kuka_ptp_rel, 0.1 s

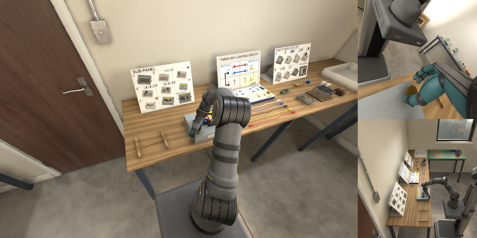R joints 30 35 8 92 17 84 -149, 402 -101 80, 0 -1 -100, -50 86 0, 40, tips 15 9 105, 20 62 106, 6 62 105. Torso joints 560. Base. Camera 15 133 681, 64 -22 -74, -32 -95 0

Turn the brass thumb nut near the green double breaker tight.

PTP_REL {A1 0.20, A2 -0.83, A3 0.00, A4 1.37, A5 0.02, A6 -0.47, A7 -0.31}
GRIP(25.2)
SET_thumb({thumb_x -0.2, thumb_y 1.4, thumb_z 0.1})
